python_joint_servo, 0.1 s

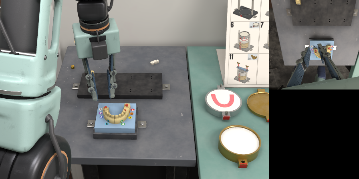R joints 3 24 13 119 -9 38 -13, 443 52 95, 0 -1 -100, 48 -88 1, 29. Torso joints 402. Base. Camera -218 -236 701, 73 23 -65, 27 -96 -3
arm.servo_j([0.057, 0.426, 0.219, 2.073, -0.160, 0.655, -0.233])
arm.gripper.move(0.029)
torso.move(0.402)
base.move(0.000, 0.000, 0.000)

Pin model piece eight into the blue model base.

arm.servo_j([0.066, 0.485, 0.278, 1.979, -0.210, 0.700, -0.414])
arm.gripper.move(0.028)
